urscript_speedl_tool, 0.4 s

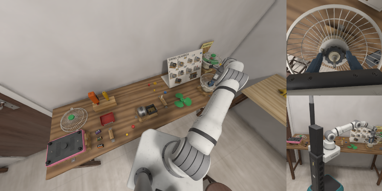R 637 673 602, 0 100 0, 62 0 78, 62. Base. Head 17 56. Camera 795, 0 82 57, 100 0 0

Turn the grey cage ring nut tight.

speedl(in_tool([0.000, 0.000, 0.000, 0.00, 0.01, -2.01]), a=5)
rq_move(111)
set_base([0.000, 0.000, 0.000])
set_head([0.00, 0.00])
